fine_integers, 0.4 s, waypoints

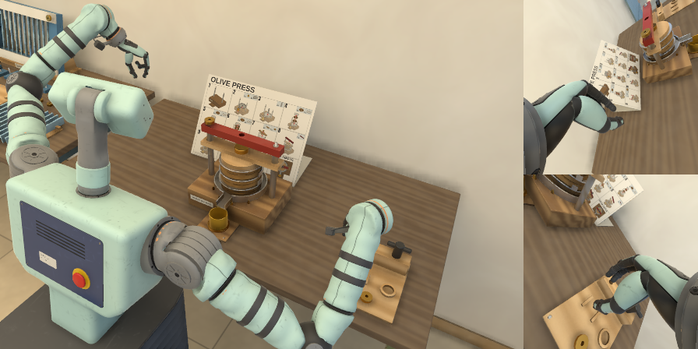R 408 -486 935, 0 1 -100, 94 34 0, 45, tips 12 11 104, 20 69 105, 6 68 105. L 579 302 1119, -1 0 -100, -65 76 1, 6, tips 13 -26 104, 13 -53 105, 6 -36 62. Base. Camera -354 -600 1720, 71 34 -62, 47 -88 5
40834,-48617,93506,-18052,-25622,-104,4522,1246,1060,10415,2014,6868,10525,569,6815,10487,57852,30175,111917,10847,-29406,-88,636,1316,-2573,10426,1275,-5299,10528,567,-3638,6243,0,0,0

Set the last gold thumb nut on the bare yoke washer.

37156,-57702,83826,-17987,-25653,53,4551,1258,1029,10418,2047,6894,10526,566,6821,10483,57887,30173,111916,10850,-29401,-89,682,1317,-2560,10426,1260,-5300,10524,562,-3628,6241,11,11,-1
